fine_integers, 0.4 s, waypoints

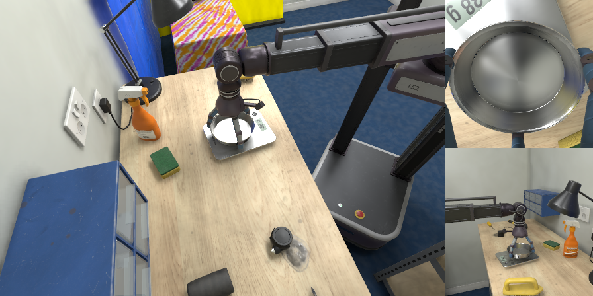R 497 -508 50, -1 0 -100, 98 -17 0, 142, tips 0 -82 145, 70 38 147, -68 37 148. Camera 958 -187 693, -47 -38 -80, -54 84 -8
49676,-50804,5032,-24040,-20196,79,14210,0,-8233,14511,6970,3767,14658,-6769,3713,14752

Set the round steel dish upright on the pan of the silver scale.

49669,-50807,4930,-24038,-20197,69,12998,0,-7935,14614,6673,3576,14808,-6483,3469,14901
